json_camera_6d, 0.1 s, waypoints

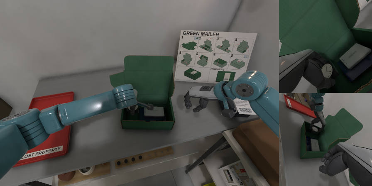R 221 61 555, 0 67 74, -70 -53 48, 12, tips 15 33 125, 21 61 126, 4 60 125. L -31 67 632, -1 67 74, -2 74 -67, 50, tips 15 -14 124, 20 -79 125, 3 -79 125. Base. Head 0 48. Camera 1411, 0 -67 -74
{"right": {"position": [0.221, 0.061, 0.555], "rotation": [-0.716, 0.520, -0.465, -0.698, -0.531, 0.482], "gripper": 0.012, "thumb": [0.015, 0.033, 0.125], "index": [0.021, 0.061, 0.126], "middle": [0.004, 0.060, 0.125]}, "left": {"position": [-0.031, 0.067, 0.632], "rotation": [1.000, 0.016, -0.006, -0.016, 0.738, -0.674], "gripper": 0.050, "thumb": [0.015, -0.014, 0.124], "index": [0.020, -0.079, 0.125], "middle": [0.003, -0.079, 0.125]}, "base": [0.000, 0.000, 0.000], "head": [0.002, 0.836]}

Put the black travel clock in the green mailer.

{"right": {"position": [0.221, 0.062, 0.555], "rotation": [-0.723, 0.508, -0.469, -0.691, -0.539, 0.481], "gripper": 0.012, "thumb": [0.015, 0.033, 0.125], "index": [0.021, 0.061, 0.126], "middle": [0.004, 0.060, 0.125]}, "left": {"position": [-0.032, 0.092, 0.660], "rotation": [0.999, 0.030, -0.026, -0.040, 0.738, -0.674], "gripper": 0.035, "thumb": [0.017, -0.051, 0.113], "index": [0.020, -0.054, 0.120], "middle": [0.004, -0.065, 0.122]}, "base": [0.000, 0.000, 0.000], "head": [0.003, 0.836]}
